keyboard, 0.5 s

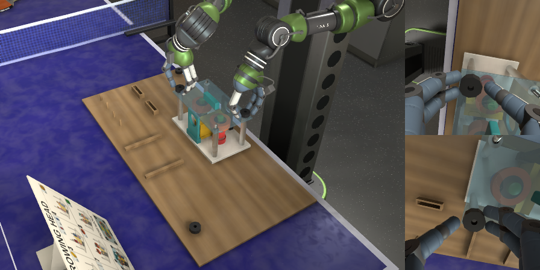R -54 754 1076, -1 100 -1, 79 0 -61, 31, tips 0 -25 145, 12 22 147, -12 24 147. L 136 754 959, 0 100 0, -79 0 -61, 30, tips 0 24 145, 12 -22 146, -12 -23 146. Base. Camera 901, 1 66 75, 100 -2 0

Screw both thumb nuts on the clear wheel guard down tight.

R> f1 q27 z3 thumb 0 -1 1 index 0 1 0 middle 0 2 0 L> q27 z4 thumb 0 2 1 index 0 -1 1 middle 0 -1 1
